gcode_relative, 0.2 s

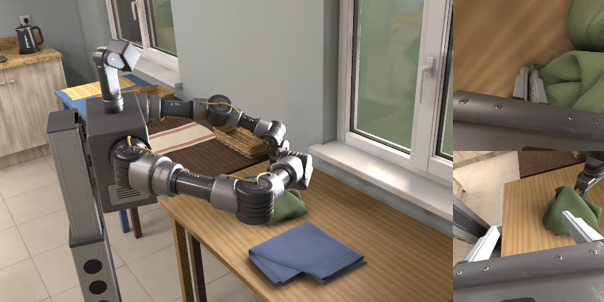R 493 -152 1011, -27 82 -50, 95 31 0, 110. L 654 147 776, 0 -1 -100, -65 -76 1, 6. Base. Camera 41 -1547 1836, 21 88 -43, 96 -26 -8

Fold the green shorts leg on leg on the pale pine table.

T2 G91 G1 X-0.7 Y0.2 Z7.0 A0.0 B0.0 C0.0 S6.5
